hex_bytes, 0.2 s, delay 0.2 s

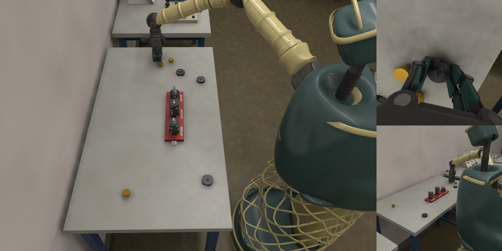R -175 1134 1472, 0 100 0, 2 0 100, 48. Base. Camera 1153, 0 77 64, 100 -1 0

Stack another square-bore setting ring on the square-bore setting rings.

7D87987017ED7FC800A87800800800
